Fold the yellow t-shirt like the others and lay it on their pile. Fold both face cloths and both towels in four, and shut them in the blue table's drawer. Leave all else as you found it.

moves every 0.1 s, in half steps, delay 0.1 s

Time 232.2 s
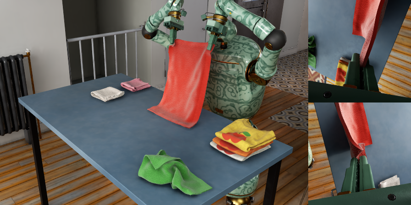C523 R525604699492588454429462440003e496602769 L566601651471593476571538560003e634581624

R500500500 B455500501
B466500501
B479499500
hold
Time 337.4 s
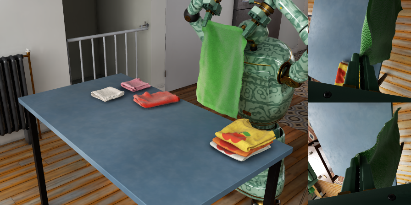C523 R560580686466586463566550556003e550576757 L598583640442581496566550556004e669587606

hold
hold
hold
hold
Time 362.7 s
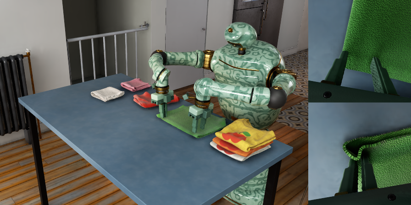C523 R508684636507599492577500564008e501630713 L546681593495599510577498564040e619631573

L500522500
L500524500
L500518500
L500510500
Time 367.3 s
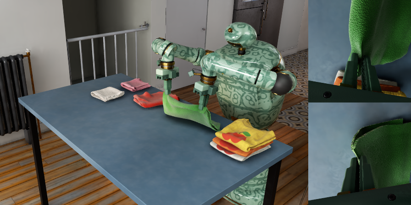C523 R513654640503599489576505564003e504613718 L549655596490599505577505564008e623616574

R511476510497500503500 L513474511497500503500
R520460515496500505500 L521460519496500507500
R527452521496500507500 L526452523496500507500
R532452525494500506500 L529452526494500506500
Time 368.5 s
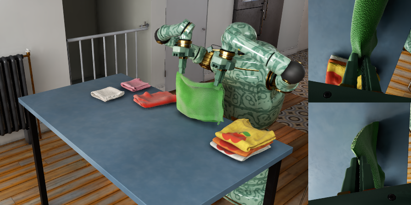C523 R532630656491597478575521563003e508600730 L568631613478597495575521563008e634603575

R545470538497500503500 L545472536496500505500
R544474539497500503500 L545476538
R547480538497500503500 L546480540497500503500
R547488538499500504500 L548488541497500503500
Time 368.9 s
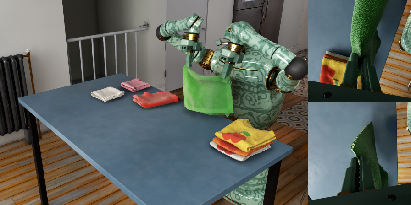C523 R542625664488596476574525562003e510597734 L578626621475596492574525562008e638600576

R548494541499500502500 L548494541
R550498541 L548498539
R550498541 L550500541500500500500
R550498541 L550500541
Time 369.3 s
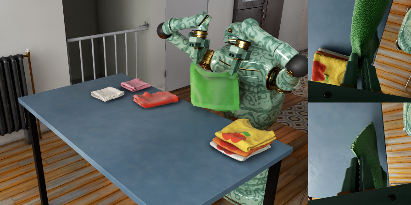C523 R551625672487596475574526562003e510595735 L587625629474596491574526562008e639598577

R548498541 L548498541
R540500534 L540498534
R530500524 L528500524
R515500511 L515500511
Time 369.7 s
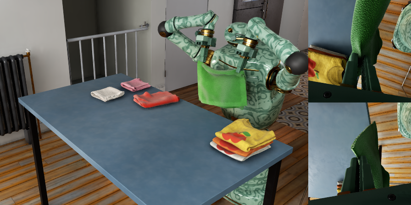C523 R560625680487596475574526562003e512593735 L596625636473596491574526562008e638596578

R505500504
hold
hold
hold
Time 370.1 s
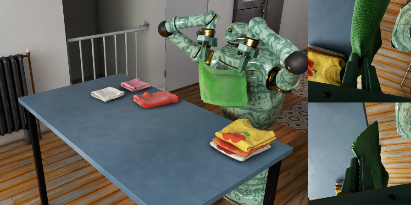C523 R561625681487596476574526562003e512593735 L597625637474596492574526562008e638596579

hold
hold
hold
hold
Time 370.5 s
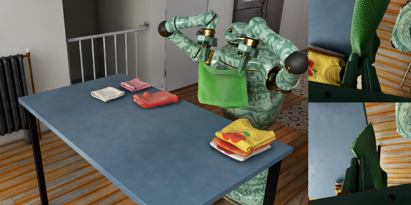C523 R561625681487596476574526562003e512593735 L597625637474596492574526562008e638596579

hold
hold
hold
hold
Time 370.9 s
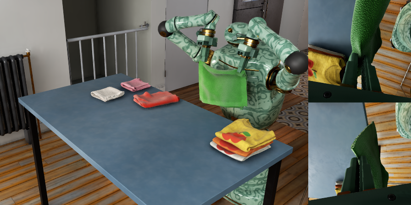C523 R561625681487596476574526562003e512593735 L597625637474596492574526562008e638596579

hold
hold
hold
hold
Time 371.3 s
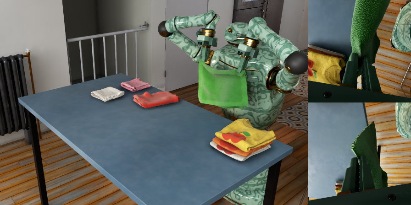C523 R561625681487596476574526562003e512593735 L597625637474596492574526562008e638596579

hold
hold
hold
hold
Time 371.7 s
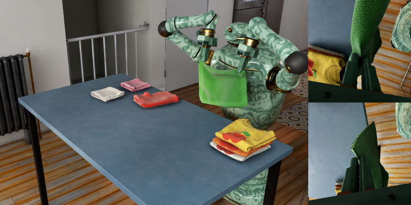C523 R561625681487596476574526562003e512593735 L597625637474596492574526562008e638596579

hold
hold
hold
hold
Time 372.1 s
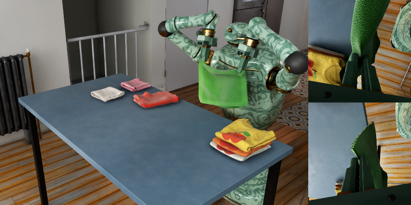C523 R561625681487596476574526562003e512593735 L597625637474596492574526562008e638596579

hold
hold
hold
hold
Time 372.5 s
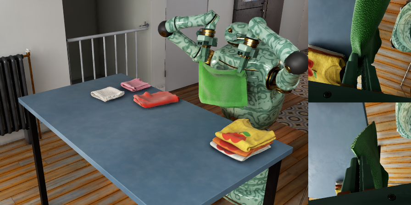C523 R561625681487596476574526562003e512593735 L597625637474596492574526562008e638596579

hold
hold
hold
hold
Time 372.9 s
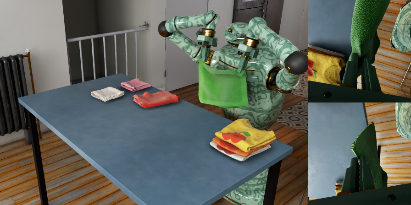C523 R561625681487596476574526562003e512593735 L597625637474596492574526562008e638596579

hold
hold
hold
R501510503 L501512503
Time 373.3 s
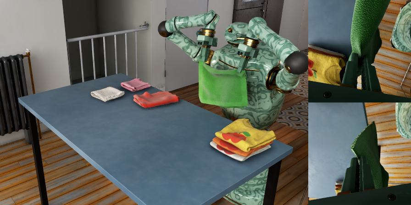C523 R561625681487596476574526562003e512593735 L597625637474596492574526562008e638596579

R503526503 L501528503
R503544503 L500544500
R503556503 L500554500
R502560501501500498500 L500560500503500499500
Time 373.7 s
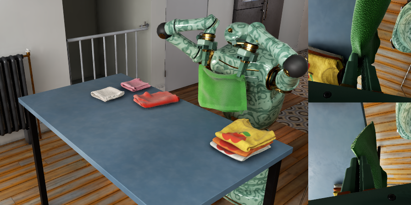C523 R561634681487596476574526562003e509597733 L597634637474596491574526562008e636601577

R499558497503500497500 L497558497503500497500
R485552489507500492500 L485550487506500494500
R473544479510500489500 L474542477509500490500
R465536472510500489500 L463534471510500489500
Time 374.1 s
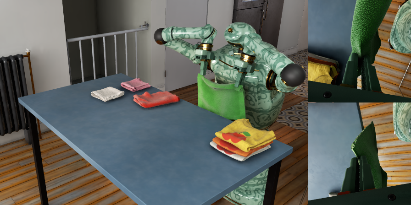C523 R558645678493598480575518563003e505605731 L594646634479598496575519563008e634609573

R462530467507500492500 L462530469507500490500
R460528468507500492500 L462528467507500492500
R460528468507500492500 L460526466507500492500
R460528466507500490500 L460526466509500490500
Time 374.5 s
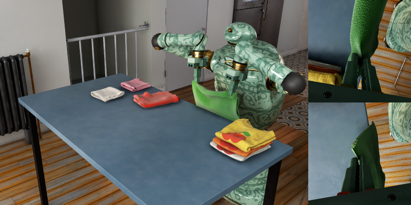C523 R550652671500599486576509564003e502612732 L586653627486599502576509564008e635616570

R460526466509500490500 L460526468510500489500
R460526466509500490500 L460526468509500490500
R462526469507500490500 L460524466507500490500
R460524468507500490500 L460524466507500490500
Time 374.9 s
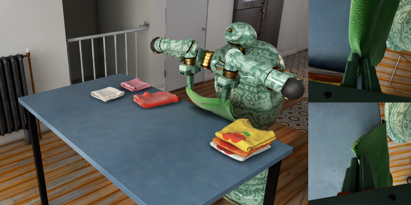C523 R541658664508599493576498564003e501617729 L577658620495599509577498564008e633620569

R459522466507500490500 L459522466507500492500
R459522466507500492500 L459522466507500492500
R460522466509500492500 L460522466507500492500
R460522466509500492500 L460520468509500490500
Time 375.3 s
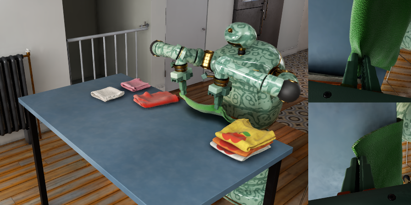C523 R532663656515599500576488564003e501619724 L568664612502599515576489564008e629623570

R459522466507500490500 L459520466509500490500
R459522466507502490500 L459522466507500490500
R460522466507502490500 L459524466507500490500
R460522466507500492500 L459522466507500492500
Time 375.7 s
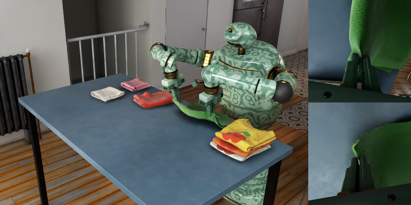C523 R523668649524597506575478563003e502621717 L559669605510597522575478562008e622624573

R459522466506500494500 L459522466506498494500
R459522466506500494500 L460522468506498494500
R459522466506500494500 L460522468506500494500
R459522466506500494500 L459522466507500492500
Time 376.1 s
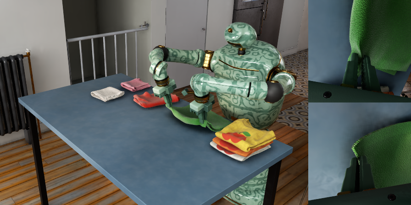C523 R514673641529595511573470561003e505623707 L550674597515595527573471561008e613625577

R459522466506500494500 L459524466507500492500
R460522466506500494500 L459524466504500493500
R460524466 L460524466502500494500
R469518473503500499500 L467520472501500496500
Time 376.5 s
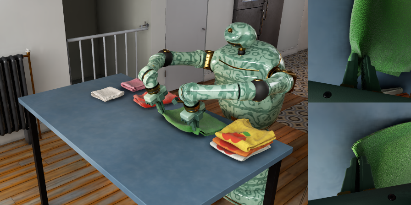C523 R505678633534593515571464560003e511626693 L541679589521593531571464560008e600628587

R476512482503500499500 L476514482501500498500
R489506490 L488506492
L496502499500500500500
hold
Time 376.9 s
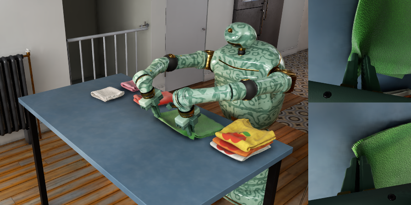C523 R501680631535592516571463560003e516628686 L537681587521592532571463560008e594630593

hold
R502498501501500498531 L502498501500500500526
hold
R502498501500500500500
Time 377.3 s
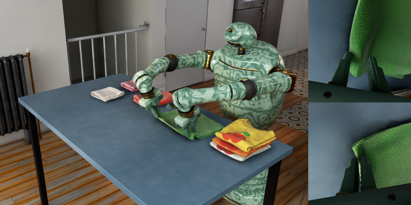C523 R501680631536592516571462559034e516629686 L537681587521592532571463560034e594630593

hold
hold
hold
R499482502497500503500 L502482501497500501500
R499462502494500506500 L502462501494500506500
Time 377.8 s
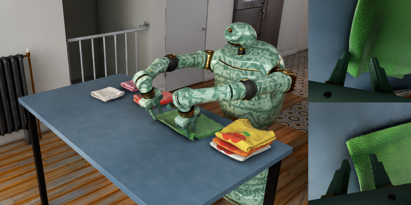C523 R502680631535592516571463560034e515627687 L537681587521592532571463560034e594629593

R501438504490500511500 L506438502490500511500
R504428506487500515500 L511426506486500517500
R522440517486500517500 L527436519486500518500
R543458531486500517500 L545452536488500517500e578482441
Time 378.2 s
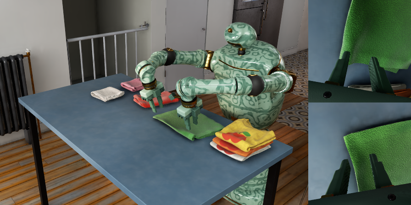C523 R501669631528596510574473562034e512620693 L538670587514596525574473562034e601622587

R559472538487500513500 L557466546489500513500
R568480543491500510500 L561478551490500511500
R571488546491500510500 L561488553493500510500
R571494546493500510500e481510553 L559494551493500510500
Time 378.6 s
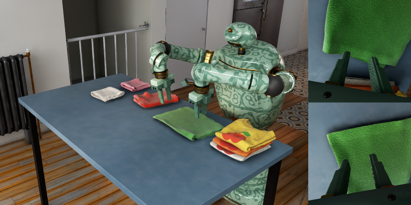C523 R514662640516599500576488564034e504616714 L550662597502599515576488564034e621619574

R571500548494500506500e485514539 L558498548493500508500
R571504548494500504500 L555502545496500505500
R571506548496500505500 L553506544497500503500
R569510547497500503500 L550510541497500503500
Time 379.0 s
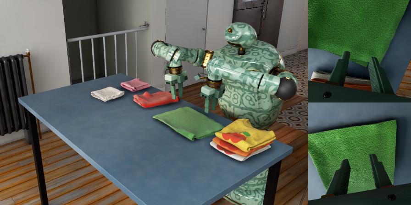C523 R529662650509599494577497564034e502618722 L562662607496599510576497564034e629621570

R555510539497500501500 L540512534497500503500
R539510527499500502500 L528510524
R522506516 L515506513500500500500
hold
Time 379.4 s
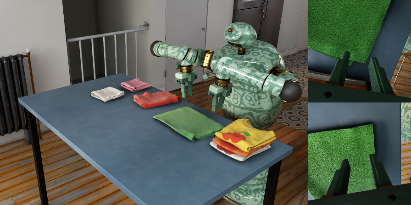C523 R539664657506599492577501564034e501619724 L570664613493599508576500565034e632623569

hold
L500498500
hold
B500500495
